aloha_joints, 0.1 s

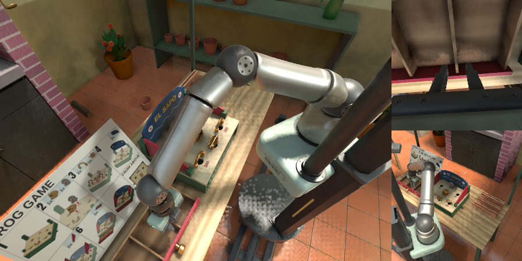R joints -66 64 40 78 -34 57 -104, 22 600 57, -14 -10 -99, 56 -83 0, 32. Torso joints 541. Base. Camera -174 614 752, 56 -28 -78, -46 -89 -1
[-1.144, 1.117, 0.700, 1.358, -0.588, 0.990, -1.822, 0.29, 0.541, 0.000, 0.000, 0.000]

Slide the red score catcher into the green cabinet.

[-1.153, 1.153, 0.685, 1.350, -0.603, 0.961, -1.821, 0.29, 0.541, 0.000, 0.000, 0.000]
